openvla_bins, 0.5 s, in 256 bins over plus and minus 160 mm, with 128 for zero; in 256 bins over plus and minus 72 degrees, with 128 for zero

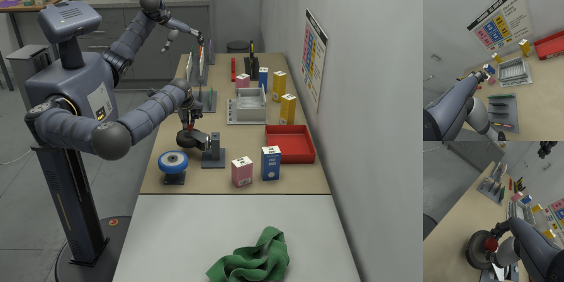R -83 -50 1323, 4 84 55, 20 -54 82, 25, tips 16 26 124, 25 66 126, 6 66 125, -10 42 56, -22 41 51. L -112 -352 1452, 3 84 55, -90 26 -34, 96, tips 15 36 106, 21 -129 107, 4 -130 108, -13 -131 104, -31 -125 83. Base. Camera 801, -3 -83 -55

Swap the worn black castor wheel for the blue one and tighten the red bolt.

128 128 128 124 46 74 28 128 128 128 128 128 128 128 128 128 128 128 128 128 128 128 128 128 128 128 128 128 255 128 128 128 128 128 128 128 128 128 128 128 128 128 128 128 128 128 128
